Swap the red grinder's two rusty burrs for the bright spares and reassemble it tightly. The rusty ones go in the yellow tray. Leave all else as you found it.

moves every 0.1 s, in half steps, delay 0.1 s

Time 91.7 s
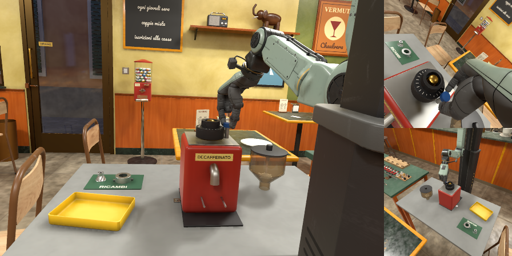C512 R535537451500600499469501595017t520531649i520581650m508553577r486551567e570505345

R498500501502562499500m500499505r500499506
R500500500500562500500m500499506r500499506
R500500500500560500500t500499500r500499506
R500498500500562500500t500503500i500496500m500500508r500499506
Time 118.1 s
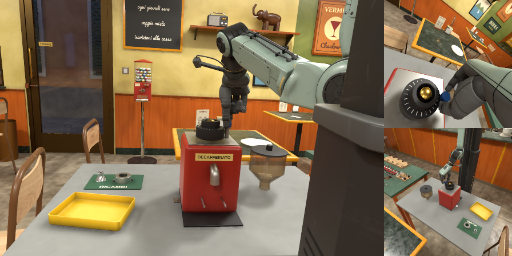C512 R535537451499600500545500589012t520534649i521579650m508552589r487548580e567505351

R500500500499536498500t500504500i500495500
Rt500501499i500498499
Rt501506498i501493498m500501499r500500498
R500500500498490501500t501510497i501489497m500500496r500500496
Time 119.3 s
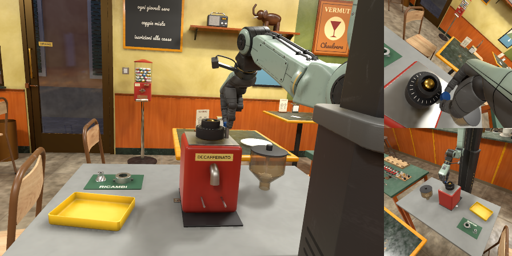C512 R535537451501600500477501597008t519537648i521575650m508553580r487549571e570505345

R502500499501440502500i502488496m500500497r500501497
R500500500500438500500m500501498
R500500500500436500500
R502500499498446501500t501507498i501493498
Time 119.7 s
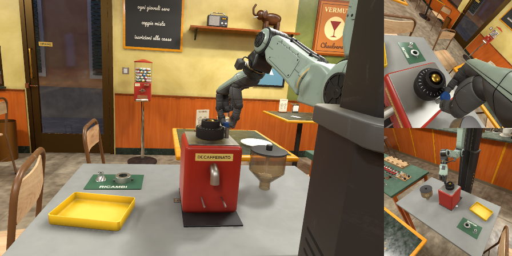C512 R535537451500600501435500576008t519537648i521575650m508553577r487550568e569505350

R502500499498472501500t500501500i500499500m500499501r500500501
Rt500499500i500501500
hold
R499500498500512500500t500499500
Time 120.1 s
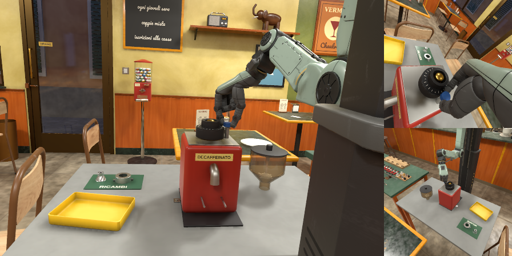C512 R535537451500600500426500567010t520535648i521577650m508552578r487550569e569505353

R500500500500536500500t500499500i500501500
R500500500500556500500t500496500i500503500
R499500498500562500500t500495500i499506500m500500505r500499504
R499500498501562497500t500496500r500499507
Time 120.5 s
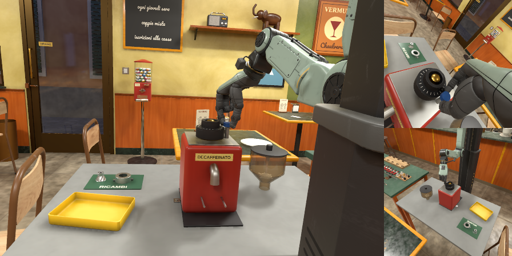C512 R535537451499600499455500589015t520532648i521580650m508552579r487550570e570505346

R500500500501562497500t500499500i499502500m500500507
R501500502500562500500m500500503r500499506
R500500500500560500500m500500503r500499504
R498500501502560499500m500500503
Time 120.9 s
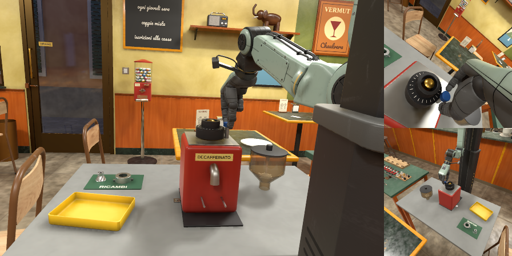C512 R535537451500600500500500600017t520531648i520583650m508552584r487548578e570505345

R498500501500562500500t500502500i500497500m500500505r500500502
R498500501500566500500t500505500i501494500
R498500501499570498500t500508500
R500500500499556498500t500504500i501494500m500501501
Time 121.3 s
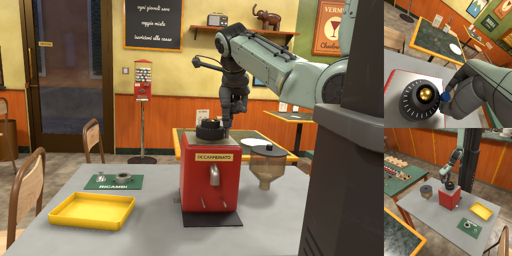C512 R535537451500600501548500588011t520535649i521578650m508552589r487548580e566505351

R500500500500528500500t500498500i500494500
R500500500t501502499i500497499r500500499
R500500500t502508498i501493498m500500497r500500497
Rt501512497i501490496m500499496r500500496
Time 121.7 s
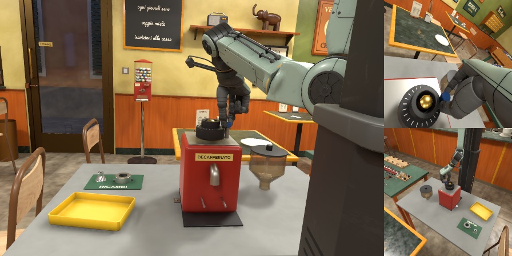C512 R535537451500600501559499581010t519535648i521575650m508553589r487548579e564505354

R500500500498482501500t500505499i500495498
R500500500498454501500m500500496r500500496
R500500500500434500500m500500496
R500500500500430500500t501505499i501494499m500500496r500500497
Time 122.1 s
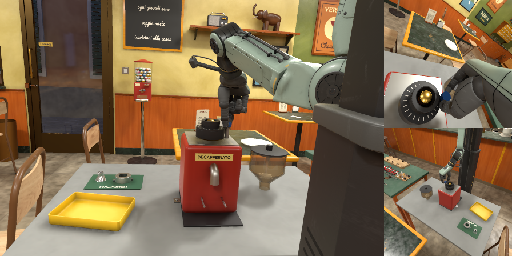C512 R535537451500600499532501595009t519536648i521575650m508552584r487548574e568505349

R500500500500436500500t501507498i501492498m500500496r500501497
R500500500503438501500t500508498i501490498m500500496r500501497
R500500500501440502500t500510498i502489497m500500496r500501497
R499500498501440502500t500511497i502488496r500501497
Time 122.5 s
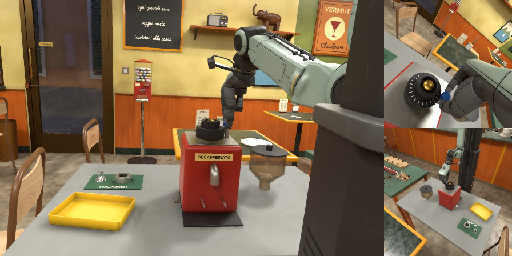C512 R535537451500600500485500599008t520536648i521575650m508552579r487549571e570505344

R499500498500440500500m500501498
R502500499500440500500m500501498r500501498
R500500500500438500500r500502499
R500500500500436500500i502489497m500501499
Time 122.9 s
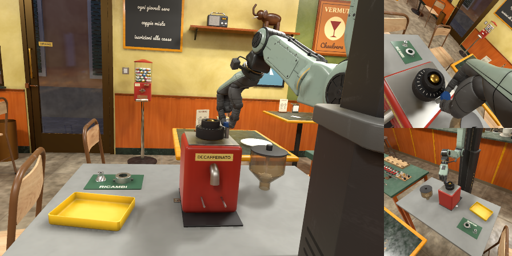C512 R535537451500600500442500581008t520537648i521575650m508553576r487551568e570505348

R502498499500454500500t500505499i501495499r499500500
R502500499498480501500t500501500i500501500m500500501r500499501
R499500498498496501500t500499500
Ri500501500
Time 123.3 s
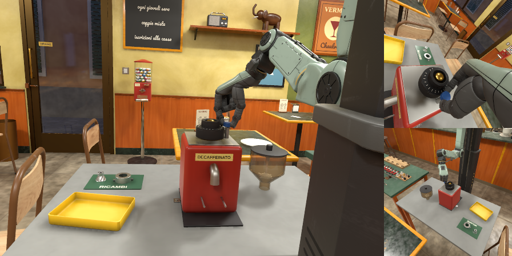C512 R535537451500600500426500567010t520536648i521577650m508554577r486551569e569505353

R500500500500518500500t500499500
R500500500500544500500t500498500i500501500
R499500498500560500500t500497500i499503500
R499500498502562499500t500497500
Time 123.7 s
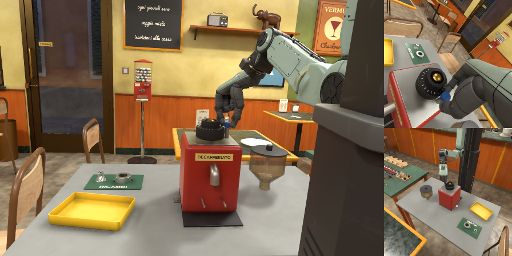C512 R535537451500600499448500585013t520534648i521578650m508553577r487551569e570505347

R500500500502562499500i499503500m500499501r500499501
R501500502500562500500m500499506r500498505
R500500500500562500500t500499500m500499508r500498507
R500500500499560498500m500498506r500499507
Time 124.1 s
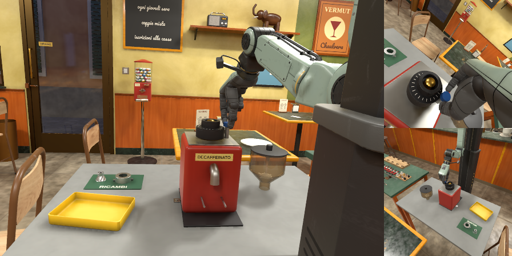C512 R535537451499600500492500600016t519532648i520581650m508552582r487549573e570505344

R500500500499560498500m500498504r500500506
R498500501500564500500t500502500i500497500m499501506r500500504
R498500501500568500500t500506500i501495500r500500503
R498500501499568498500t500509500
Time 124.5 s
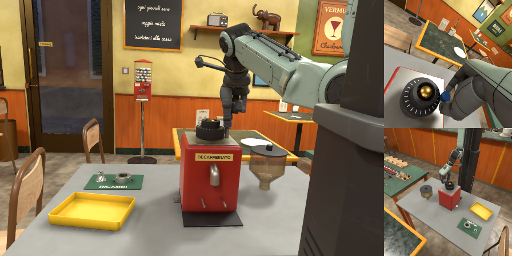C512 R535537451499600500540500592013t519533648i520579650m508552589r487548579e567505350

R498500501499548498500t500503500i501495500
R500500500500520500500t500497500i500495500
Rt502502499i500497499m500500499
R500500500498496501500t502508498i501493498m500500497r500500497
